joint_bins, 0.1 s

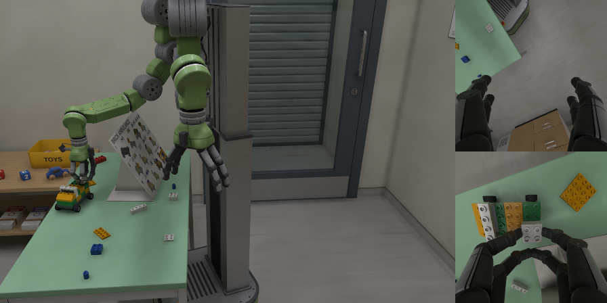R joints -15 -13 43 53 148 100 -73, 444 -101 817, 0 -2 -100, -54 -84 1, 25, tips 18 -19 145, 18 22 147, -18 5 141, -18 -5 141. L joints 75 -28 84 61 73 -162 -51, 179 555 1081, 0 0 -100, -65 76 0, 126, tips 18 74 147, 18 -74 147, -18 -74 147, -18 74 147. Torso joints 847. Base. Camera 405 1348 1507, -34 -85 -40, -93 37 0

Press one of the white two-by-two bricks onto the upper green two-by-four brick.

128 128 128 128 128 128 128 19 128 128 128 128 128 128 128 128 128 128 128 128 128 128 128 128 128 128 128 255 128 128 128 128 128 128 128 128 128 128 128 128 128 128 128 128
